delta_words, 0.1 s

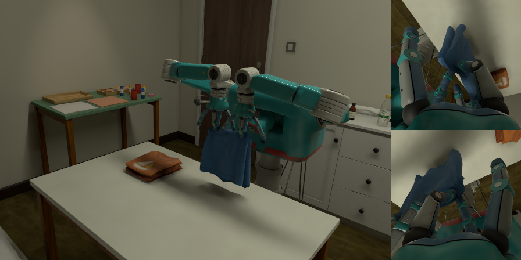R 96 398 1187, -1 100 0, 41 0 91, 0, tips 0 -7 123, 76 0 122, 0 6 126, -76 0 122. L 189 396 1099, 0 100 0, -41 0 -91, 2, tips 0 8 123, 79 0 121, 0 -7 124, -85 0 118. Base. Camera 655, 1 33 94, 100 -3 0

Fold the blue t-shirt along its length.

R right 0t500517490i500500500m500472481r500500500 L right 0 close 2t500485491i500500500m500526482r500500501 B500500500
